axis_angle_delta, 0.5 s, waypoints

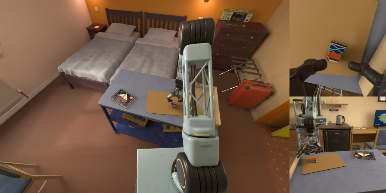R 655 -110 922, -1 -2 -100, -7 -100 2, 49, tips 0 -37 159, 30 124 157, 0 35 161, -30 125 156. Base. Camera 16 201 1801, 63 -2 -78, -3 -100 0

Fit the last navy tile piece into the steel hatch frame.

position: -0.4 0.8 -5.3; rotation: -0.03 0.01 -1.00 17.6; gripper: 4.9; thumb: 0.0 0.0 0.0; index: 0.0 -0.1 0.1; middle: 0.0 -0.1 0.0; ring: 0.0 0.0 0.0
base: 0.0 0.0 0.0
